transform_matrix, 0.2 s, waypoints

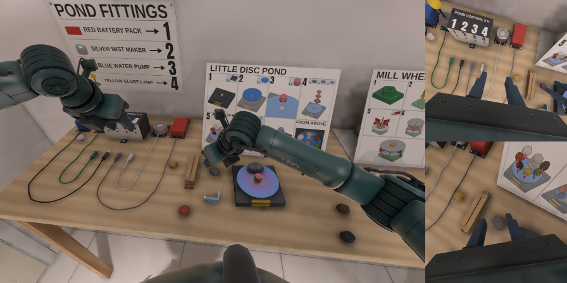R 494 50 58, 37 33 -87, 66 -75 0, 42. L 472 297 180, 50 0 -87, 1 -100 0, 40. Base. Camera 113 10 467, 75 9 -66, 12 -99 0
right matrix: 0.653 0.659 0.373 0.494 0.572 -0.752 0.328 0.050 0.497 -0.001 -0.868 0.058; gripper: 0.042
left matrix: 0.868 0.010 0.496 0.472 0.010 -1.000 0.002 0.297 0.496 0.003 -0.868 0.180; gripper: 0.040
base: 0.000 0.000 0.000

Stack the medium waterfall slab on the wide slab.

right matrix: 0.632 0.685 0.361 0.493 0.594 -0.728 0.341 0.049 0.497 -0.001 -0.868 0.041
left matrix: 0.868 0.010 0.496 0.473 0.010 -1.000 0.002 0.297 0.496 0.003 -0.868 0.180
